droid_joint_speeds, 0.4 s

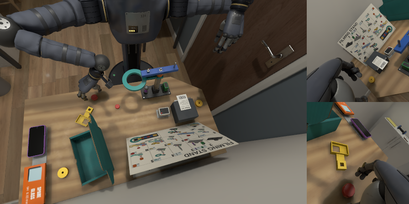R joints 115 54 -131 138 67 -99 152, 382 -301 47, -1 -1 -100, 35 -94 0, 63, tips 15 7 125, 23 86 125, 6 86 125, -10 40 66, -22 40 59. L joints 119 79 -70 123 105 -94 29, 381 300 333, 0 0 -100, -94 34 0, 43, tips 14 -18 124, 24 -76 126, 6 -76 125, -10 -40 66, -22 -39 59. Torso joints 575. Base. Camera 750 -140 784, -33 20 -92, 24 96 12

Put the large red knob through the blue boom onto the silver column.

[-0.33, 0.00, 0.09, -0.07, -0.24, 0.01, 0.07, 0.49, 0.000, 0.019, 0.000, 0.000, -0.022, 0.000, 0.000, -0.022, 0.000, 0.000, 0.000, 0.000, 0.000, 0.000, 0.000, 0.00, 0.01, 0.00, 0.00, 0.00, 0.00, 0.00, 0.55, 0.000, 0.000, 0.000, 0.000, 0.000, 0.000, 0.000, 0.000, 0.000, 0.000, 0.000, 0.000, 0.000, 0.000, 0.000, 0.001, 0.000, 0.000, 0.000]
